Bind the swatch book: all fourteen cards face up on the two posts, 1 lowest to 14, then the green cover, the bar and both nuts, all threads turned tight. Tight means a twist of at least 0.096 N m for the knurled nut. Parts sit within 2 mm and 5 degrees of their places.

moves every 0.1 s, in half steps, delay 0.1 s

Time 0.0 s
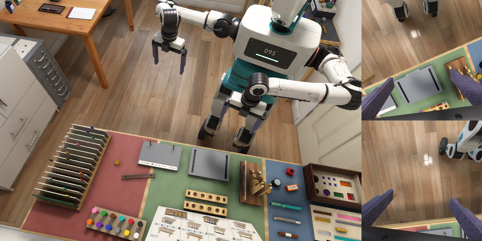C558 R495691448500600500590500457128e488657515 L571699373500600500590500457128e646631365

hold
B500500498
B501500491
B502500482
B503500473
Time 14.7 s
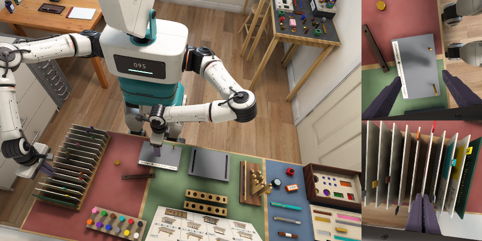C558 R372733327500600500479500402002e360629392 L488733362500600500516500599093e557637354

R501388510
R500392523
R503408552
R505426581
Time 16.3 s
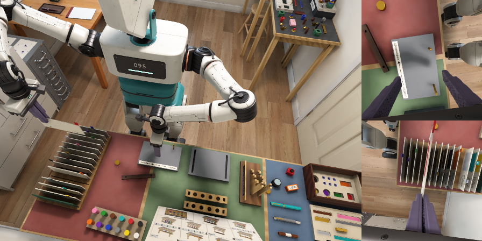C558 R373692368500600500479500402002e346615438 L488733362500600500516500599093e557637354

R488520553
R484528569
R486526564
R490522550
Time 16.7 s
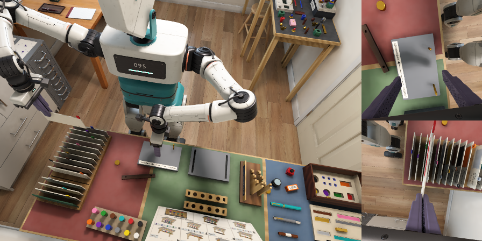C558 R370697381501600499479499402002e340628450 L488733362500600500516500599093e557637354

R492518543
R491518541e491548535
R491520548e512494553
R489524559e534450573
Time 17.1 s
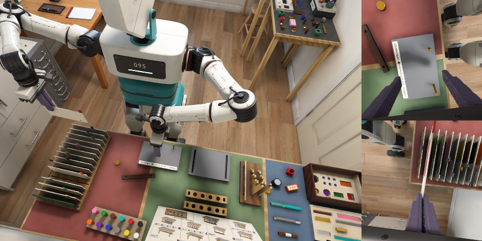C558 R368701390501600500480500402002e339635459 L488733362500600500516500599093e557637354

R489524561
R492520549
R492514532
R496506514
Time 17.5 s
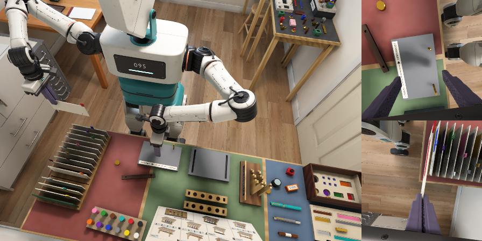C558 R366706401500600500479500402002e346627472 L488733362500600500516500599093e557637354

hold
R500500500
hold
R502500499 L498498501
R514502491505506496500 L492496496497504503500
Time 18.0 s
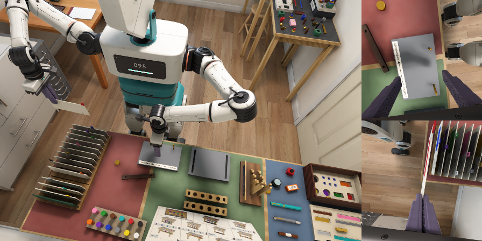C558 R366706401500600500479500402002e346627473 L488733362500600500516500599093e557637354

R525504481510510492500 L485492493493508504500
R526506478512510492500 L482490491493510504500
R525504481512510492500 L483492493495508504500
R524504483510510492500 L484492495495508504500
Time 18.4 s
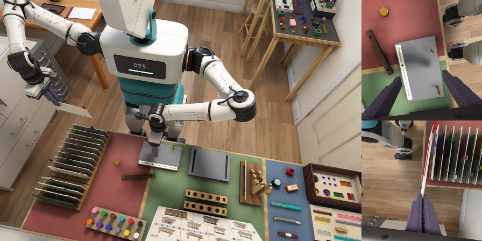C558 R371707398505600506474507404002e341632464 L486732361497600496521504598093e556636354

R526504483508510493500e472596442 L483490493493508504500
R523504481508512493500e473634435 L483490493493508504500
R519504483510512492500e487628439 L483492493495508504500
R532506476516514490500e501612422 L475488489491512505500
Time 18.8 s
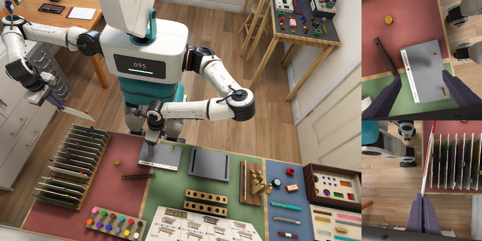C558 R376707394511599513467516407002e335653452 L482730360494599492526509596093e555635354

R556508460523522486500e514596392 L458478483484520510500
R574510445530528481500e523568382 L443472477479528513500
R584510437535532478500e527536393 L436466473476532517500
R589508433534534476500e526514411 L434464474476532517500
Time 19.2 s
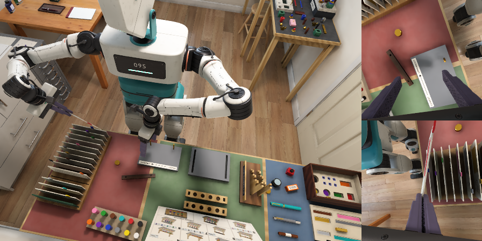C558 R389709384528591529454540421002e339675424 L471725355484597481542524588093e551632353

R589510432533536474500e525504426 L432462475476532517500
R588510430533536474500e526500434 L430462473474534517500
R585506426530536477500e531504436 L430462475475534519500
R582504423524532479500 L430464475477532519500
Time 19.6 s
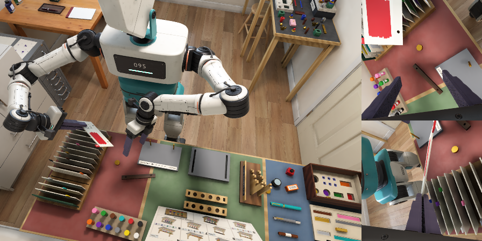C558 R409711369552574542446567449002e346676407 L456716349465589469558546568093e548630353

R573504422516520486500 L430476473478530516500
R559504425508510491500 L432488475479526513500
R541502441501506496500 L450496479485518512500
R526500464 L470498487492512507500
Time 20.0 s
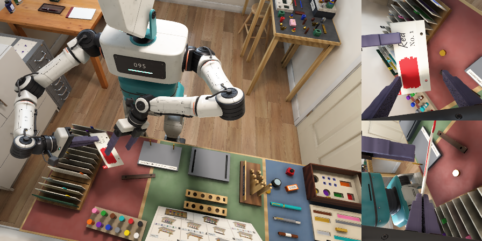C558 R423712354563564544447577465002e357679394 L441712344449579465564562546093e544633351

R511498483 L486500496
R502500495 L496500499
hold
hold
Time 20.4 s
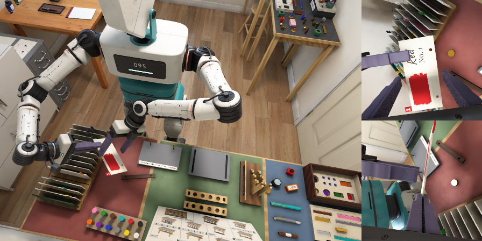C558 R426712350564564542447577464002e358679392 L439712342446577465564564542093e544634351

L497508497
L490514495501498502500
L487518494
L489516493501498502460
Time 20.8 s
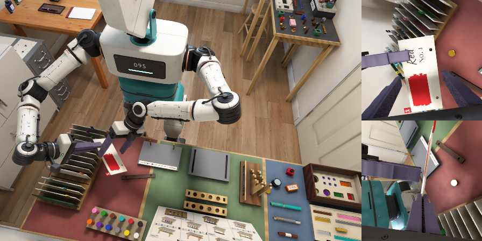C558 R426712350564564542447577464002e358679392 L437714342446577465563564543093e542637350

L494510496500500500460
L499502498500500500460
L500498500500500500460
L502500499500500500490e501492502
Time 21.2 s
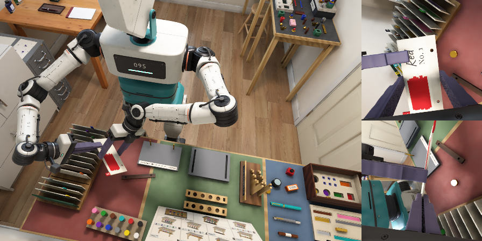C558 R426712350564564542447577464002e358679392 L436715341446576465563564543079e541638350

L500500500500500500490
R500500500500500500518 L500500500500500500490
hold
R500500500
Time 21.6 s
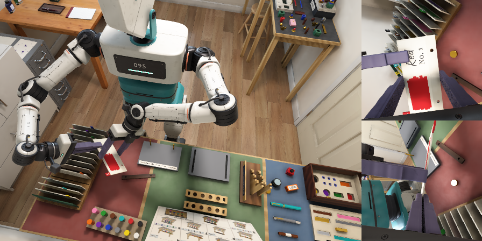C558 R426712350564564542447577464002e358679392 L436715341446576465563564543079e541637350

hold
R497498497
R481482488
R465466478e500468487 L503500501
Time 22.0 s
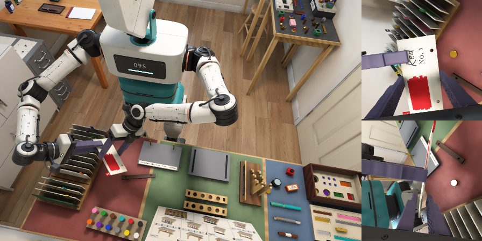C558 R425711350564564542447577464020e358678392 L436715341446576465563564543079e541637350

R453468474495494504500e499448484 L512504504504494499500
R444482473488488508500e499440484 L527510510509488495500
R438508479480480515500e497448491 L548520517517478488500
R433532485471472521490e494466500 L570528525524470483500
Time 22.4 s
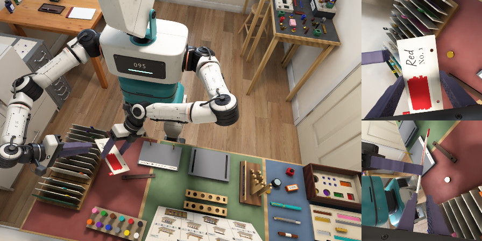C558 R414706344559569542446572456020e358666389 L440717342450580465562561550079e542636350

R430544486466468524500e489476506 L585532532528464482500
R427544485464466525500e486482509 L592534534529462479500
R426544483466464524500e484490516 L591534536531462479500
R426544481466466524500e479494524 L591534536531460479500
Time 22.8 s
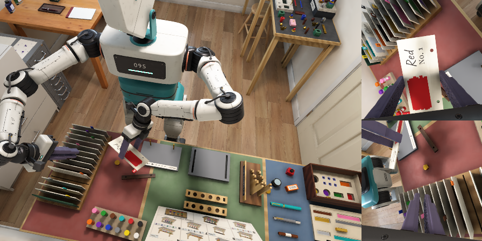C558 R398715341535587534450548428010e355663391 L459724350471592473551539577079e548635352

R428542480464466525500e474500530 L591534536531460479500
R430540482464466525500 L589532537529462479500
R432540481467468522500 L582532535527464480500
R437536482469470521500 L572532532523468481500
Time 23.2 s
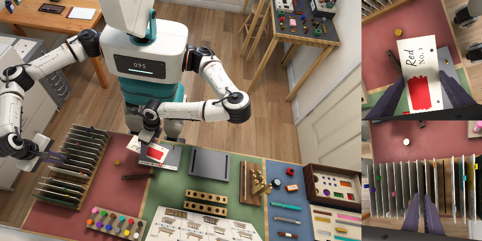C558 R382725336512598515466518408010e349663398 L479731358491599489529513595079e554637353

R452526485476478517500 L550530521517478488500
R471516491487486511500 L527526512510488492500
R488506496493492504500 L510514505
R497502499498498501500
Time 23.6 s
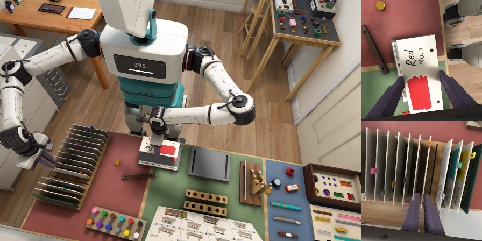C558 R373730333500600500480500402010e346663403 L488738362500600500515500599079e557641353

L500500500
hold
R500502500
R500510500 L497506499501500502500
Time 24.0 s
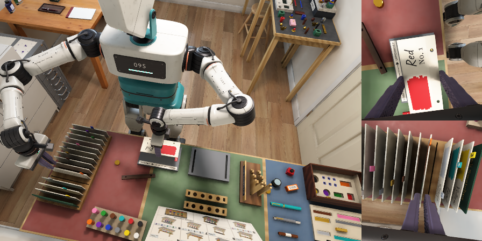C558 R373730333500600500480500402010e346664403 L488738362500600500516500599079e557641353

R500524500 L497512499501502504500
R500540500 L500516500
R498548501 L500516500
R498542501 L498516501
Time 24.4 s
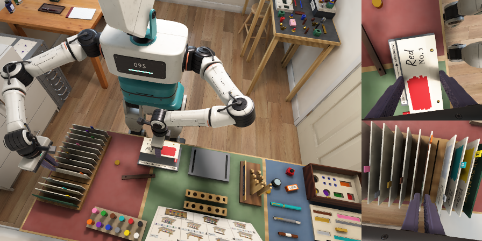C558 R373738333500600500480500402010e346666403 L488741362499600500516500599079e557643353

R500530500 L500512500
R502516499
R501506502500502500500
R500500500 L500500500
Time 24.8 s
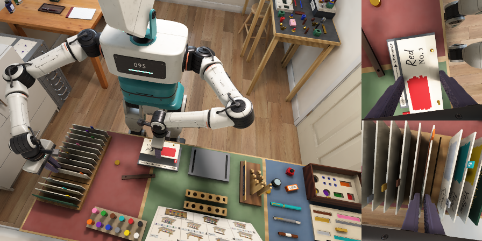C558 R373742334500600500479500402010e346668403 L488742362499600500516500599079e557644352

hold
R500498500500500500490 L500502500
L500510500
L500522500e492506496
L500538500
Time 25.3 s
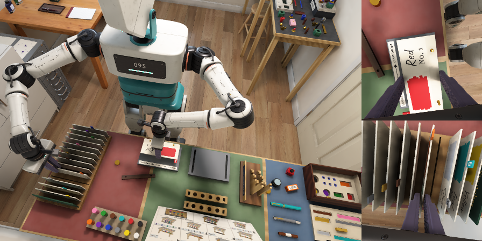C558 R373742334500600500479500402010e346668403 L488744362499600500516500599079e556645352

L497546499
L500540500
L500528500498500501514
L500514500
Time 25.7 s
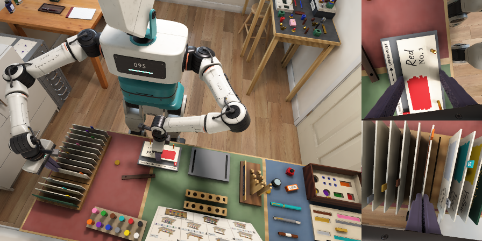C558 R373742333500600500479500402002e346668403 L488753362499600500516500599079e554650351

hold
hold
hold
hold
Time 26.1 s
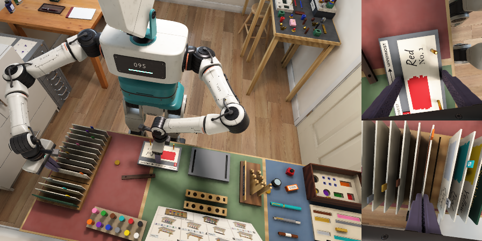C558 R373742333500600500479500402002e346668403 L488754362499600500516500599093e554650351

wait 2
R500482500 L500486500
R500458500 L500466500
R500422500 L497438499
R503396501 L495418498498502501500e508446512
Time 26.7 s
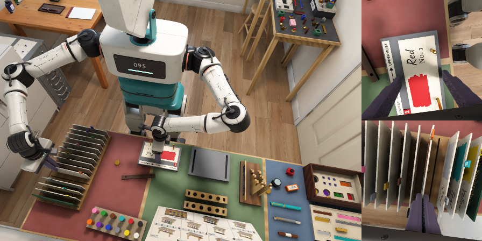C558 R373737333500600500479500402002e346666403 L488750362499600500516500599093e555648351

R510392503503504497500 L482418491492510503500
R522406507511508494500 L465430485487518506500
R545440514519518487500 L443448477482526510500
R567474523528528482500 L430462469475532515500
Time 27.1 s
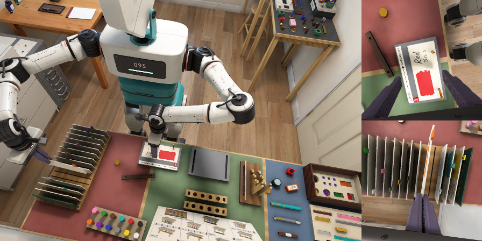C558 R377713335504600505475506403002e348658400 L482732359494600493526509596093e554636353

R579496528533532478500e526500464 L423466467474534517500
R588502529536534475500 L421466468473536520500
R590502528535536473500 L421464468473536520500e480488498
R588502529536536475500 L422464470472536518500e482486498
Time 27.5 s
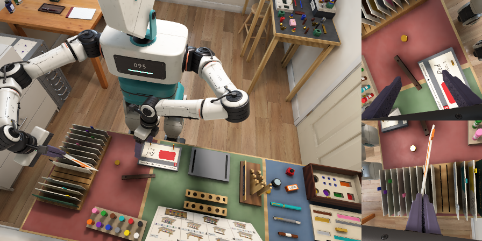C558 R395712341524593526455535418002e353660393 L465724352477595477547532582093e549634352

R588502527534534476500 L422464470472536518500
R589500524534534476500 L423464472473534520500
R586498523534534476500 L426466475475534519500
R579498521532532476500 L433468477476530517500
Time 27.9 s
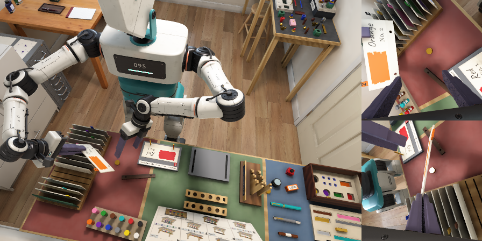C558 R414712347549578540445563444002e356667391 L448716346457584467561554558093e545634352

R560498515523524481500 L452476483483522512500
R537498509515516488500 L471486491490514508500
R516500505507508496500 L488494496495506504500
R504500501 L497498497
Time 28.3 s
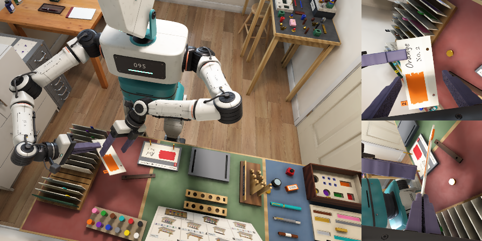C558 R425712350564564542446577465002e356671392 L439712343446577465564564542093e544635351

hold
hold
L495508498e493498498
L491516492
